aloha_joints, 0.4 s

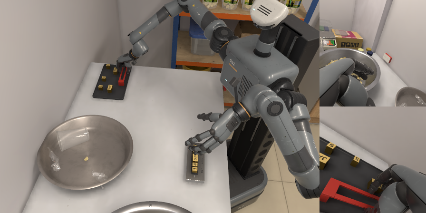R joints 84 105 -121 92 -121 30 -103, 474 -592 40, 5 -3 -100, 70 -71 6, 14, tips 15 25 123, 25 66 125, 6 44 68, -13 41 60. L joints 25 67 24 132 -115 95 -80, 479 221 417, 53 -57 -62, -70 -71 6, 96, tips 17 13 122, 29 -106 123, 6 -107 125, -18 -107 121. Torso joints 577. Base. Camera 815 662 1109, -29 -62 -73, -91 41 1
[0.433, 1.166, 0.415, 2.299, -2.015, 1.665, -1.388, 1.00, 0.017, 0.013, 0.122, 0.029, -0.106, 0.123, 0.006, -0.107, 0.125, -0.018, -0.107, 0.121, 1.474, 1.838, -2.103, 1.605, -2.111, 0.522, -1.802, 0.14, 0.015, 0.025, 0.123, 0.025, 0.066, 0.125, 0.006, 0.044, 0.068, -0.013, 0.041, 0.060, 0.577, 0.000, 0.000, 0.000]

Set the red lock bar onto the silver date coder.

[0.433, 1.166, 0.415, 2.299, -2.015, 1.665, -1.389, 1.00, 0.017, 0.013, 0.122, 0.029, -0.106, 0.124, 0.006, -0.107, 0.125, -0.018, -0.107, 0.121, 1.541, 1.959, -2.021, 1.696, -2.037, 0.669, -1.913, 0.00, 0.019, 0.038, 0.120, 0.024, 0.053, 0.121, 0.006, 0.044, 0.064, -0.013, 0.042, 0.056, 0.577, 0.000, 0.000, 0.000]
